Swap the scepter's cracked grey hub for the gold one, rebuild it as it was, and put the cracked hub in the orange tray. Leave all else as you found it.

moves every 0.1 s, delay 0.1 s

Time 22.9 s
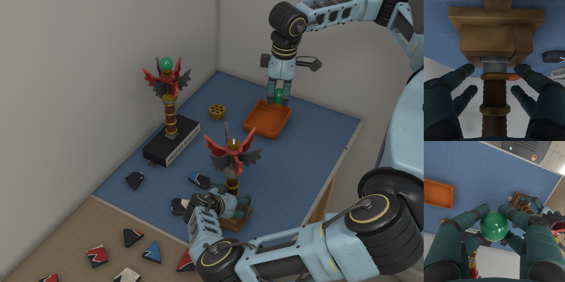C543 R541696496499600499477499403011t519486631i519513631m481512631r481488630e612646526 L512760467540560569414500550056t518536631i519464631m481465631r481535631e505689364

R532564529501515499500
R531564529501515499500
R531565529500515500500e530510498 L500497498
R532565529500516500500 L496491491
R531565529501516500500 L490483481
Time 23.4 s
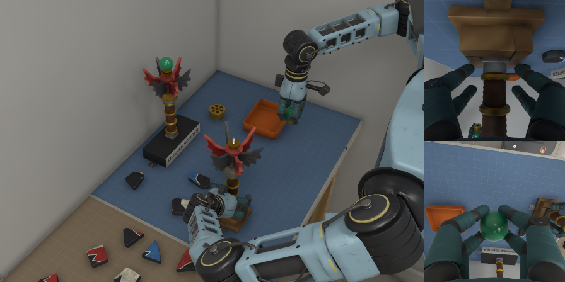C543 R553722508500600499457500410011t519486631i519513631m481512631r481488630e626654526 L512760467540560569414500550056t518536631i519464631m481464631r481536631e505688364

R531564529501516500500 L483473469
R531564529501515500500 L479466461
R531564529501515500500 L480465462
R530564528501514500500 L483470468
R523563522501511501500 L490480479
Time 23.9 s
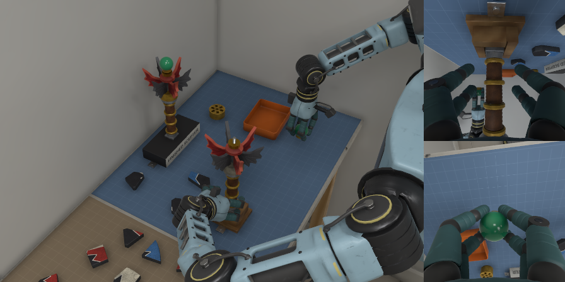C543 R565748520500600499439500421011t519486631i519513631m481512631r481488630e633658525 L506751457540561569413500550056t518536631i519464631m481464631r481536631e500682352

R516561514501508501500
R508550507
R503537502 L500498498
R501521500
R500510499500500500500
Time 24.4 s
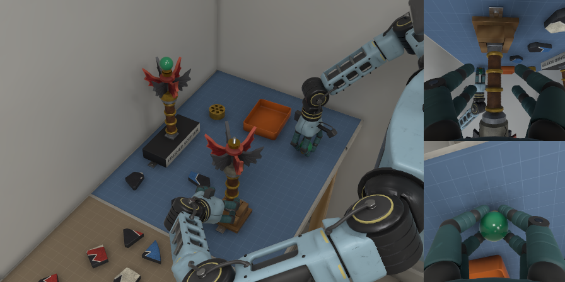C543 R572771526500600500430500428011t519486631i519513631m481512631r481488630e628665524 L503746452540560569414500550056t518536631i519464631m481464631r481536631e499679347

hold
R500500499
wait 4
R500498499 L500499498
hold
hold
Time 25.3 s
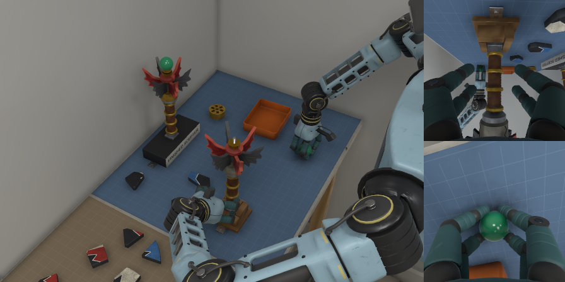C543 R572773526500600500430500428011t519486631i519513631m481512631r481488630e628666524 L503746452540560569414500550056t518536631i519464631m481464631r481536631e499679347

hold
Rr500500501
Ri500499500r500500501 L500500499
Rt500499500i500501500m500501500r500499500
Rt500496500i500504500m500503500r500497499
Rt500494500i500506500m500506500r500495499
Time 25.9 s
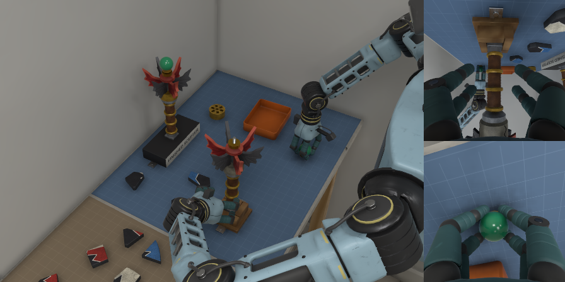C543 R571773526500600500430500428012t519486631i519513631m481512631r481487631e628666524 L503746452540560569414500550056t518536631i519464631m481464631r481536631e499679347

Rt500490500i500512500m500513500r500488500
Rt500493500i500511500m500513500r500490500
Ri500506500m500507500r500493500
Rr500498500
hold
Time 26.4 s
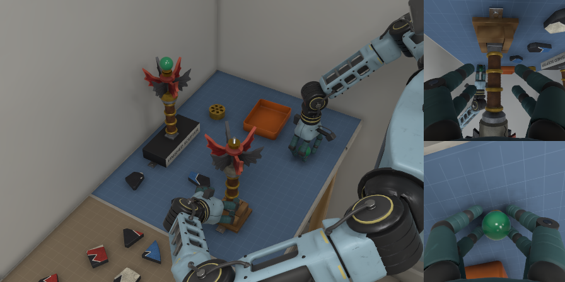C543 R571773526500600500430500428034t519476631i519525631m481525631r481476631e628666524 L503746452540560569414500550056t518536631i519464631m481464631r481536631e499679347

R500497499i500499500 L500498497500500501500
R500485499 L496491488496499503500
R499470497 L491482476492498505500
R494453492500499500500e514480502 L486471461487497507500
R488441484500498500500 L482462450483497509500
R480436477500497500500 L480457444480497510500
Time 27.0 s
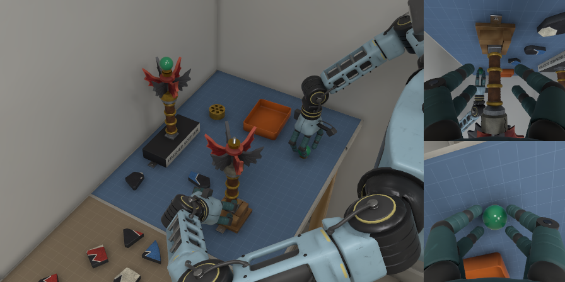C543 R570763525500600500431500428033t519475631i519524631m481525631r481476631e632661525 L500740444535568564413500549056t518536631i519464631m481464631r481536631e496668339

R474435471500497500500 L479455441479497510500
R470436468500496500500 L479454441479496510500e507456466
R469436467500496500500 L479453441480496510500e511461466
R469437466500496499500 L479452442480497509500
R469437466500496499500 L480451442480497509500
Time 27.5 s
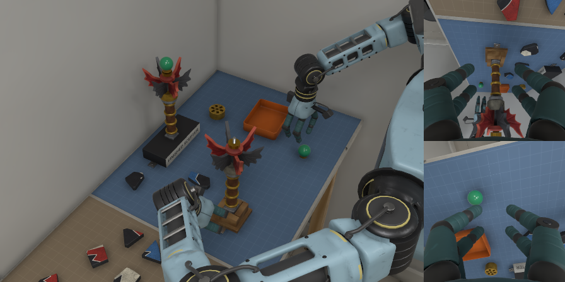C543 R560738514499600500434500425033t519475631i519524631m481525631r481476631e630656526 L491723421521587545410499544056t518536631i519464631m481464631r481536631e499651325

R468437465500496499500 L481451442481497508500
R468437465500496500500 L482450442481497508500
R468436465500496500500e461484501 L483450442481497507500
R468437465500496500500 L484449443481497507500
R467439464499495500500 L485448444482497507500
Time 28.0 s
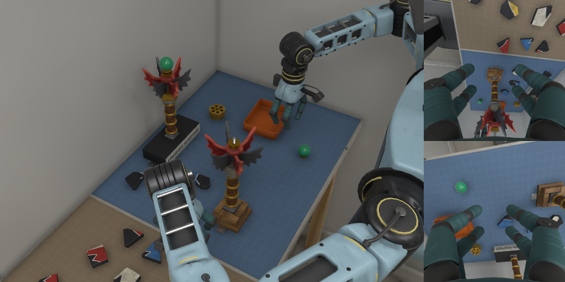C543 R548716503500600501437500422033t519475631i519524631m481525631r481476631e620653527 L484706401510596525409499540056t518536631i519464631m481464631r481536631e505645316

R465444461499495500500 L486449446482497507500
R460454456499495500500e442482487 L488455452484498506500
R455466451500496500500e435483480 L490463461487498504500
R451481448500496500500 L494475474491499502500
R449493445500496500500
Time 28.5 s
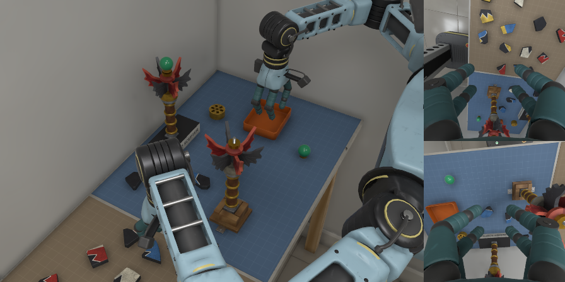C543 R533696487500600500442500418033t519475631i519524631m481525631r481476631e600645524 L478688381501600505407499537056t518536631i519464631m481464631r481536631e510642310

R448501444500496501500
R450506446500496501500
R464517460
R480527477
R493530492
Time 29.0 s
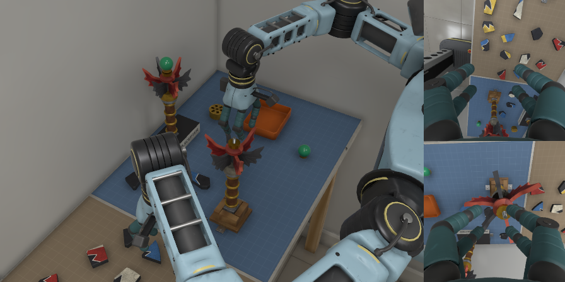C543 R512697466501600501447501415033t519475631i519524631m481525631r481476631e574645509 L476685377500600500407500537056t518536631i519464631m481464631r481536631e510642309

R500526499
R502517501
hold
hold
hold
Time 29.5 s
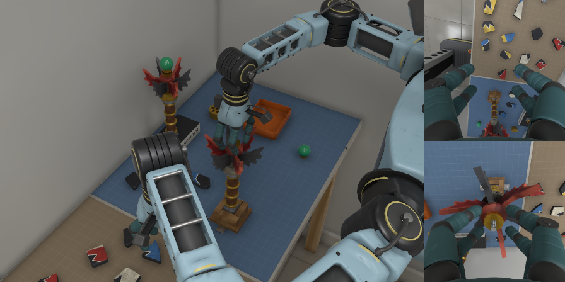C543 R511705465500600500447501415033t519475631i519524631m481525631r481476631e573648509 L477685377500600500407500537056t518536631i519464631m481464631r481536631e510642309

hold
hold
hold
hold
R502500501 L502499501
R502500502 L502499502
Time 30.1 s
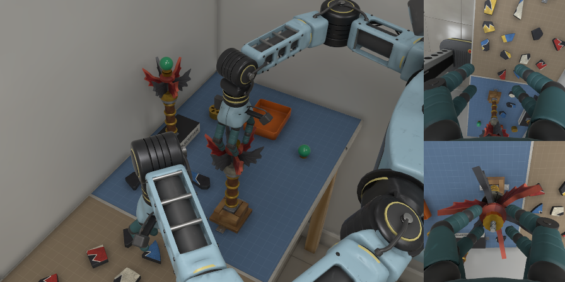C543 R511705465500600500447500415033t519475631i519524631m481525631r481476631e574648509 L477685377500600500407500537056t518536631i519464631m481464631r481536631e510642310

hold
hold
hold
hold
R502499500500499500500t500504500i500495500m500496500r500504500
R502499500500498500500m500495500
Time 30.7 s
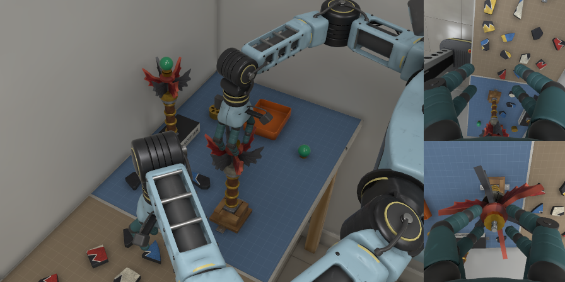C543 R511705465500600500447500415033t519475631i519524631m481525631r481476631e574648509 L477685378500600500407500537056t518536631i519464631m481464631r481536631e510642310

R502499500500497500500t500504500i500495500r500504500
R502499500500497500500t500504500i500495500m500495500r500504500
R502499500500497500500t500504500i500495500m500495500r500504500
R502499500500497501500t500504500i500495500r500504500
R501500500500497501500t500504500i500495500m500495500r500504500
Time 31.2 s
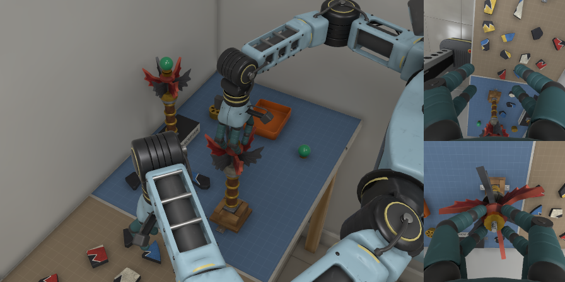C543 R511705465500600501451501413017t519483631i519516631m481517631r481483631e574648509 L477685378500600500407500537056t518536631i519464631m481464631r481536631e510642310

R501500500499497500500t500504500i500495500m500495500r500504500
R501500500499497500500t500504500i500495500r500504500
R502499500500496500500t500504500i500495500m500495500r500504500
R502499501500494500500t500504500i500495500m500495500r500504500
R502499501500489500500t500504500i500495500m500495500r500499500
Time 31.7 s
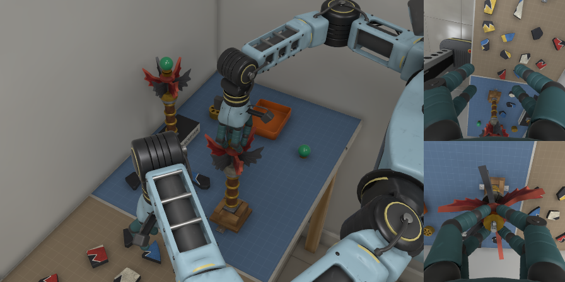C543 R511705465500600500455500411005t519488631i519510631m481512631r481487631e574648509 L477685378500600500407500537056t518536631i519464631m481464631r481536631e510642310

R502499501500471500500t500504500i500500499m500501500
R501500500500450500500t500505500i500500499
R501500500500433500500t500505500
R501500500500424500500t500501499i500497499m500496498r500503499
R502499500500421500500t499502498i500492497m500490496r500508497
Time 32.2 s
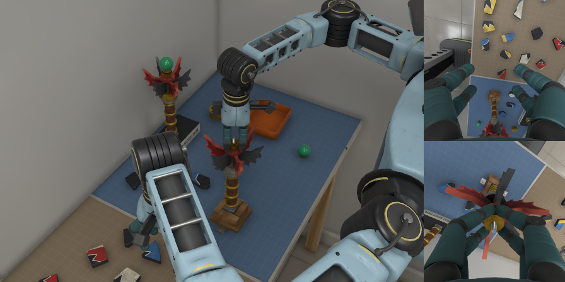C543 R511705465500600500507500400000t519494631i519509631m481513631r481485631e574649509 L477685378500600500407500537056t518536631i519464631m481464631r481536631e510642310

R502499500500420500500t499504497i500487495m500486495r500513496
R502499500500420500500t499506497i500487494m500487495r500513495
R502499501500420500500r500512495e499497499
R502499501500420500500
R502499501500420500500i500491496
